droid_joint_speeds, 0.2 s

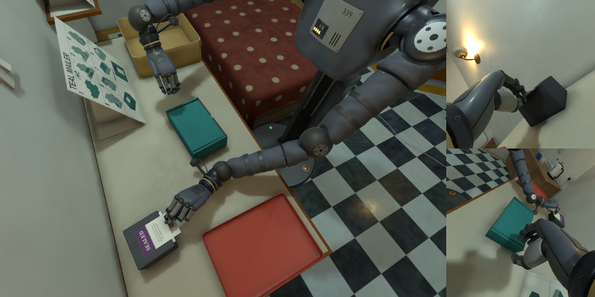R joints 64 47 -61 75 105 -81 -70, 563 -247 954, -1 0 -100, -2 100 0, 36, tips 15 21 124, 21 72 125, 4 72 125, -13 73 122, -27 75 109. L joints 41 3 -44 38 -91 -51 116, 778 185 877, 82 37 -44, -47 -2 -88, 0, tips 15 -43 123, 24 -57 125, 6 -55 125, -10 -40 62, -21 -39 56. Torso joints 731. Camera 714 338 1513, -27 -39 -88, -85 52 3

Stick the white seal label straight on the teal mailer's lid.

[0.00, 0.00, 0.00, 0.00, 0.00, 0.00, 0.00, 0.62, 0.000, 0.000, 0.000, 0.000, 0.000, 0.000, 0.000, 0.000, 0.000, 0.000, 0.000, 0.000, 0.000, 0.000, 0.000, 0.00, 0.00, 0.01, 0.03, 0.02, 0.01, -0.04, 1.00, 0.000, -0.010, -0.005, 0.000, 0.005, -0.001, 0.001, 0.005, -0.003, 0.000, 0.000, 0.000, -0.001, -0.005, -0.005, 0.000]
